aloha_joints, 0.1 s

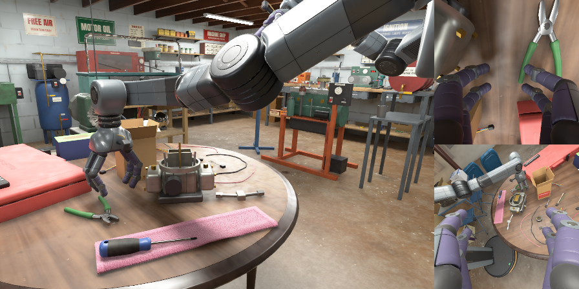R joints 53 40 -30 102 108 -90 77, 628 -55 473, -10 80 -60, 90 -19 -40, 151, tips 22 -87 176, 22 87 176, -22 87 176, -22 -87 176. L joints 46 28 -30 47 40 -84 -89, 737 469 45, 0 0 -100, -1 100 0, 66, tips 22 43 176, 22 -43 176, -22 -42 176, -22 42 176. Torso joints 728. Camera -22 779 385, 70 -67 -27, -69 -73 2
[0.798, 0.484, -0.531, 0.814, 0.701, -1.474, -1.555, 0.44, 0.022, 0.043, 0.176, 0.022, -0.043, 0.176, -0.022, -0.042, 0.176, -0.022, 0.042, 0.176, 0.930, 0.692, -0.530, 1.786, 1.878, -1.569, 1.343, 1.00, 0.022, -0.087, 0.176, 0.022, 0.087, 0.176, -0.022, 0.087, 0.176, -0.022, -0.087, 0.176, 0.728]

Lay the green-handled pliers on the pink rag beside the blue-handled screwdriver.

[0.797, 0.484, -0.530, 0.814, 0.701, -1.474, -1.554, 0.44, 0.022, 0.043, 0.176, 0.022, -0.043, 0.176, -0.022, -0.043, 0.176, -0.022, 0.042, 0.176, 0.930, 0.692, -0.530, 1.786, 1.878, -1.569, 1.342, 1.00, 0.022, -0.087, 0.176, 0.022, 0.087, 0.176, -0.022, 0.087, 0.176, -0.022, -0.087, 0.176, 0.728]
